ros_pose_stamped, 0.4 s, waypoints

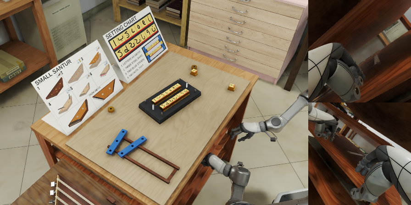R 593 -131 506, 44 27 -86, 73 46 51, 41, tips 14 23 134, 26 79 135, 7 80 135, -11 43 71. L 688 116 493, 70 2 -72, -72 -1 -70, 0, tips 22 -48 87, 19 -52 135, 7 -47 81, -11 -43 72. Base. Camera 372 1021 1843, 41 -59 -70, -82 -57 0
right_pose: {position: {x: 0.5932, y: -0.1310, z: 0.5056}, orientation: {x: 0.467, y: 0.843, z: 0.232, w: 0.130}}
right_gripper: {position: 0.0405}
right_thumb: {thumb_x: 0.0139, thumb_y: 0.0225, thumb_z: 0.1343}
right_index: {index_x: 0.0257, index_y: 0.0790, index_z: 0.1353}
right_middle: {middle_x: 0.0073, middle_y: 0.0795, middle_z: 0.1352}
right_ring: {ring_x: -0.0107, ring_y: 0.0431, ring_z: 0.0712}
left_pose: {position: {x: 0.6875, y: 0.1160, z: 0.4932}, orientation: {x: -0.661, y: 0.649, z: -0.263, w: 0.269}}
left_gripper: {position: 0.0000}
left_thumb: {thumb_x: 0.0225, thumb_y: -0.0477, thumb_z: 0.0869}
left_index: {index_x: 0.0188, index_y: -0.0518, index_z: 0.1345}
left_middle: {middle_x: 0.0067, middle_y: -0.0472, middle_z: 0.0806}
left_ring: {ring_x: -0.0106, ring_y: -0.0432, ring_z: 0.0718}
base: {forward: 0.0000, left: 0.0000, turn_left: 0.000}

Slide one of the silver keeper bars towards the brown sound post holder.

right_pose: {position: {x: 0.5931, y: -0.1309, z: 0.5054}, orientation: {x: 0.467, y: 0.843, z: 0.232, w: 0.130}}
right_thumb: {thumb_x: 0.0138, thumb_y: 0.0229, thumb_z: 0.1340}
right_index: {index_x: 0.0256, index_y: 0.0792, index_z: 0.1352}
right_middle: {middle_x: 0.0072, middle_y: 0.0788, middle_z: 0.1352}
right_ring: {ring_x: -0.0108, ring_y: 0.0433, ring_z: 0.0709}
left_pose: {position: {x: 0.7832, y: 0.0926, z: 0.4875}, orientation: {x: -0.654, y: 0.656, z: -0.267, w: 0.266}}
left_thumb: {thumb_x: 0.0224, thumb_y: -0.0482, thumb_z: 0.0872}
left_index: {index_x: 0.0189, index_y: -0.0522, index_z: 0.1349}
left_middle: {middle_x: 0.0068, middle_y: -0.0472, middle_z: 0.0805}
left_ring: {ring_x: -0.0106, ring_y: -0.0432, ring_z: 0.0717}
base: {forward: 0.0002, left: 0.0000, turn_left: 0.000}
